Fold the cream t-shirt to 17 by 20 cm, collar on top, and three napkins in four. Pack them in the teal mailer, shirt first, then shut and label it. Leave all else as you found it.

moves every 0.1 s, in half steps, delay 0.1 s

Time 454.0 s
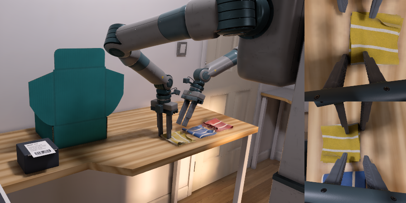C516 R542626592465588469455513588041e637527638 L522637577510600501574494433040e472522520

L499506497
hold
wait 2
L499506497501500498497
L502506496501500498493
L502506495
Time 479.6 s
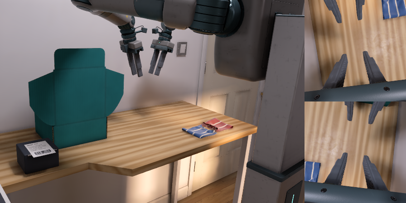C516 R508571627476595481439500580040e603490657 L488571611524595518561500421041e443484520

B467448500
B469451499
B473457500
B478465500
B483473500
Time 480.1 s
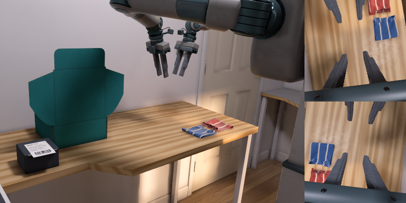C516 R539571632475595481439500579040e634490661 L519571616523596518561500421041e475485525

B489483500
hold
hold
hold
hold
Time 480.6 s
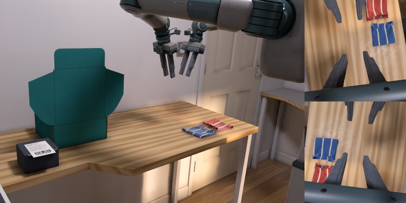C516 R545571632476595481439500580040e643490663 L525571617524595518561500421041e484485526

hold
hold
hold
hold
hold
